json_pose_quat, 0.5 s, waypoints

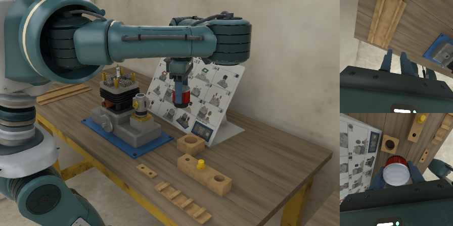R 403 -192 211, 0 0 -100, -86 -50 0, 54. L 315 471 262, 0 -1 -100, 23 -97 1, 22. Base. Camera -237 -821 619, 61 65 -46, 73 -69 0
{"right": {"position": [0.403, -0.192, 0.211], "rotation": [0.001, 0.867, -0.498, 0.002], "gripper": 0.054}, "left": {"position": [0.315, 0.471, 0.262], "rotation": [0.005, 0.994, 0.113, 0.002], "gripper": 0.022}, "base": [0.000, 0.000, 0.000]}

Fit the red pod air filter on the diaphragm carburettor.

{"right": {"position": [0.359, -0.072, 0.238], "rotation": [0.000, 0.868, -0.497, 0.000], "gripper": 0.044}, "left": {"position": [0.315, 0.471, 0.261], "rotation": [0.006, 0.994, 0.113, 0.002]}}
